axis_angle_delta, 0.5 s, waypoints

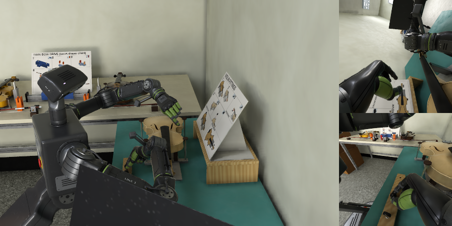R 290 18 55, -57 21 -80, 35 94 -1, 0, tips 15 38 124, 17 55 125, 6 44 69, -10 40 61, -21 40 55. L 512 -22 231, 42 -46 -78, 29 89 -36, 10, tips 15 -29 124, 15 -65 125, 6 -44 74, -10 -40 66, -21 -39 60. Base. Camera -164 -1473 931, 37 85 -38, 91 -41 -2

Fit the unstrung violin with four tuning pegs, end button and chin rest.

right position: 0.1 0.0 1.7; gripper: 0.0; thumb: 0.1 1.1 -0.4; index: 0.1 -1.1 -0.4; middle: 0.0 0.0 -0.4; ring: 0.0 0.1 -0.4; little: -0.1 0.1 -0.3
left rotation: 0.95 0.32 0.02 0.1; gripper: 1.1; thumb: 0.0 0.0 0.0; index: 0.0 0.0 0.0; middle: 0.0 0.0 0.0; ring: 0.0 0.0 -0.1; little: 0.0 0.0 0.0
base: 0.0 0.0 0.0
